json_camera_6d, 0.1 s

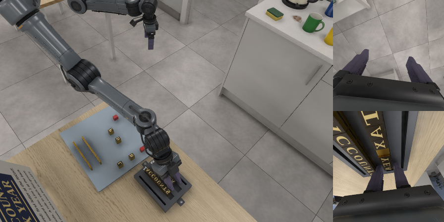R 28 268 909, 29 82 50, 72 -53 45, 29. L -97 -384 1339, -7 59 80, -23 -80 56, 94. Base. Camera 932, 7 -59 -80
{"right": {"position": [0.028, 0.268, 0.909], "rotation": [-0.632, -0.231, 0.740, 0.720, -0.527, 0.451], "gripper": 0.029}, "left": {"position": [-0.097, -0.384, 1.339], "rotation": [-0.971, 0.140, -0.191, -0.226, -0.795, 0.563], "gripper": 0.094}, "base": [0.000, 0.000, 0.000]}

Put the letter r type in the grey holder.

{"right": {"position": [0.029, 0.258, 0.899], "rotation": [-0.633, -0.232, 0.739, 0.720, -0.527, 0.452], "gripper": 0.029}, "left": {"position": [-0.097, -0.384, 1.339], "rotation": [-0.971, 0.140, -0.191, -0.226, -0.795, 0.563], "gripper": 0.094}, "base": [0.000, 0.000, 0.000]}
